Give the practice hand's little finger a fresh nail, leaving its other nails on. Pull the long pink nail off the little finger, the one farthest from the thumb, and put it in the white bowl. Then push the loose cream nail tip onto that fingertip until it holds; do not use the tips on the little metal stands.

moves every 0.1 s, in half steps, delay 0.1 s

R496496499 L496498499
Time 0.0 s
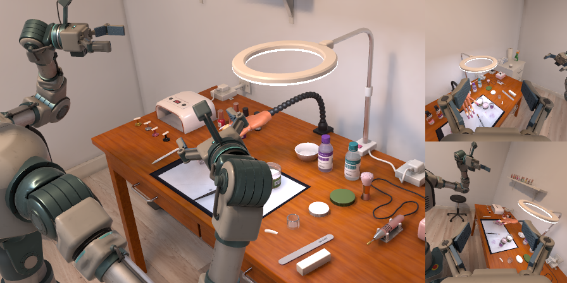C530 R485609451471507595589465529096e471678387 L433591543598508483483503401096e358652592

R496498501
R498500505499500503500
R500504513496500506500e504500507
R500510523491498510500e510500511
R501514534487498513500e513500514
R501520540484500516500e515498518
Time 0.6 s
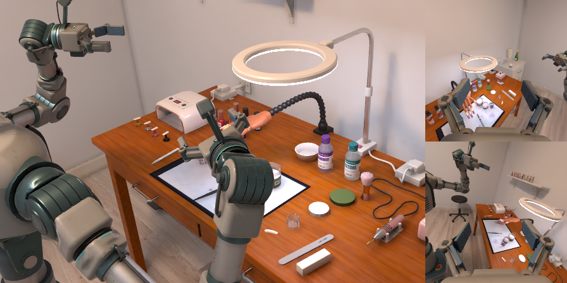C530 R485610453471509595590468530096e472678388 L433591543598508483483503401096e358652592

R499524547481500519500e516498522
R498528556477500520500e519498525
R496534563474500522500e521496529
R494538568471502525500e521494531
R489542572466504524500e524494534
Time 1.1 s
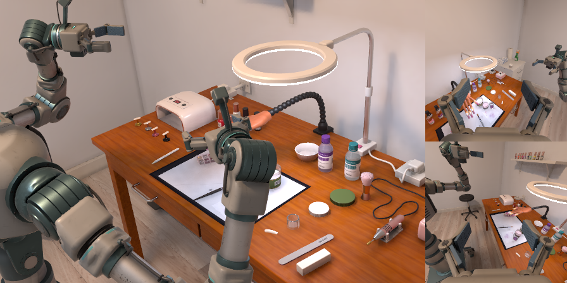C530 R486619468467522592593494535096e477677394 L433591543598508483483503401096e358652592

R485546573464506525500e526492538
R481548574462508524500e526490538
R479552573460510520500e526486540
R475554570458512519500e526484540
R472556567457516517500e524482540
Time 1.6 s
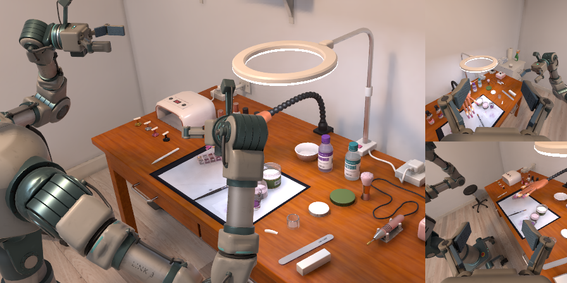C530 R483632489464545582593526527096e484674404 L433591543598508483483503401096e358652592

R471556563458520512500e524480538
R473558556459522510500e524478538
R473558550460524507500e521476537
R474558543463526502500e520474533
R478556535466528499500e517472532
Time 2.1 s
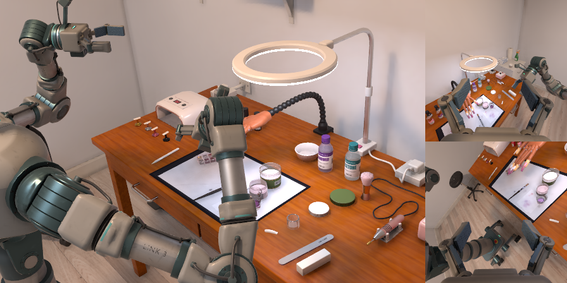C530 R476649505470570565590543495096e491668415 L433591543598508483483503401096e358652592

R482554527467530497500e517472530
R486550522470530493500e516468528
R491546516474530492500e514470523
R493542511478530491500e512472523
R496540506482528489500e510474518
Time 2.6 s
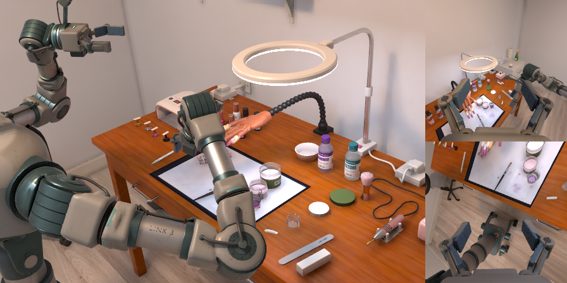C530 R473664513488588547585533459096e495660423 L433591543598508483483503401096e358652592

R501536502485526488500e509476514
R502528499488524489500e507476514
R501524497490520491500e506480511
R503520497492518490500e504482511
R503516497495516491500e503486509
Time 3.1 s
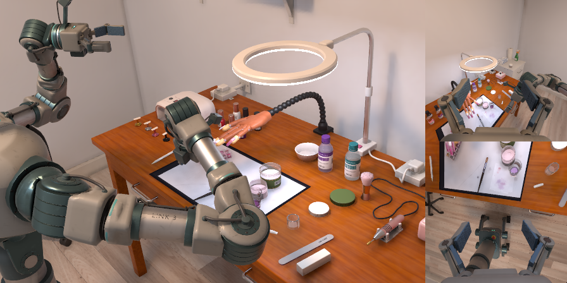C530 R473674514507594535575518437096e497653427 L433591543598508483483503401096e358652592

R503510497496512493500e503488508
R501506497496508495500e503492508
hold
R497498499
hold
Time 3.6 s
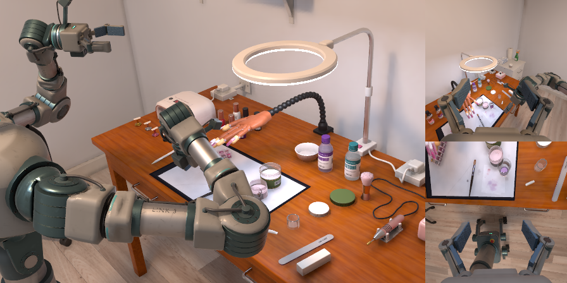C530 R474678513515594530569512429096e498650428 L433591543598508483483503401096e358652592

hold
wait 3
R496494499
hold
hold
hold
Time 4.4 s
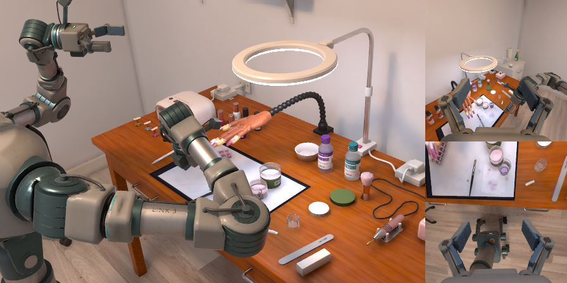C530 R474678513515594530569512429096e498650428 L433591543598508483483503402096e358652592

B502501500
B509505500
B521512499
R496498508 B533519499
B542525499
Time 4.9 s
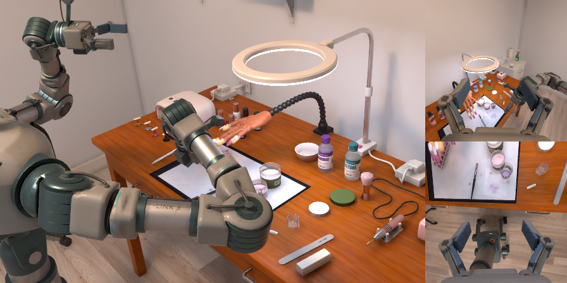C530 R476677516515594531569512429096e499650433 L434591546598508483483504402096e359652597

B548528499
B551529499
B549527499
R501498496500502500500 B543523499
B534518499
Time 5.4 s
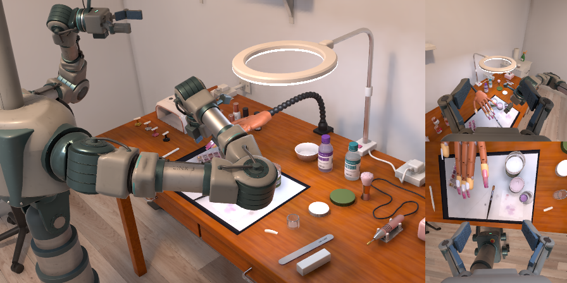C530 R482677550515594529569511428096e505650462 L440592580598508483483503402096e366652625

B523512500
hold
hold
hold
hold
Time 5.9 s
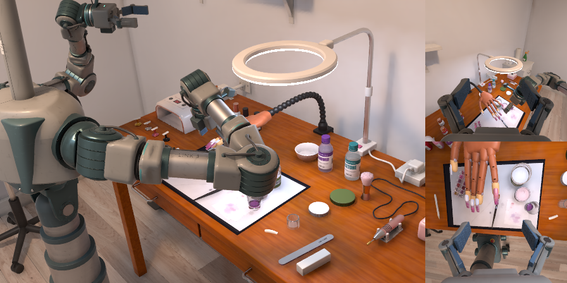C530 R484677557516594529568511428096e508650472 L443591587598508483482503402096e370651636

hold
L498498507
hold
hold
hold
